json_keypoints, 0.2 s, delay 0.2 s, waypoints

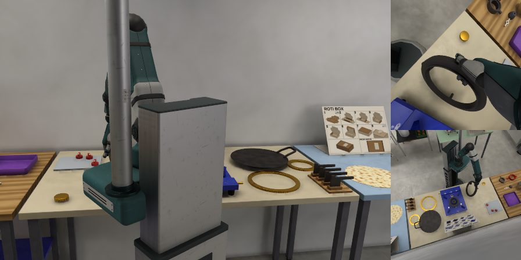R 426 -106 994, -36 -49 -80, 46 65 -60, 0, tips 57 99 77, 22 61 94, 5 57 90. Base. Camera -774 576 1464, 72 -65 -26, -67 -75 3
{"arm": {"points": [469.3, -47.3, 1089.2, 421.8, -112.2, 999.6, 431.1, -99.2, 987.5], "thumb": [57.3, 99.2, 77.3], "index": [22.2, 61.4, 94.3], "middle": [5.0, 56.6, 90.4]}, "base": [0.0, 0.0, 0.000]}

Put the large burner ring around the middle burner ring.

{"arm": {"points": [449.8, -97.2, 1109.3, 403.4, -162.8, 1019.6, 412.6, -149.8, 1007.5], "thumb": [64.3, 95.6, 80.2], "index": [22.2, 60.0, 93.0], "middle": [5.0, 54.8, 87.0]}, "base": [0.7, 0.0, 0.000]}
